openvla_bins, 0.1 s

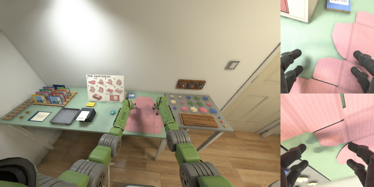R 194 160 953, 10 38 92, -90 -36 25, 80, tips 18 -48 147, 18 48 147, -18 48 147, -18 -48 147. L -110 144 970, -3 23 97, 98 -18 7, 100, tips 18 58 147, 18 -58 147, -18 -58 147, -18 58 147. Base. Camera 785, 0 -75 -66

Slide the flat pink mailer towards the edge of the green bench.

128 132 128 128 128 128 163 128 128 128 128 128 128 128 128 128 128 128 128 128 131 129 128 128 128 203 128 128 128 128 128 128 128 128 128 128 128 128 128 128 128
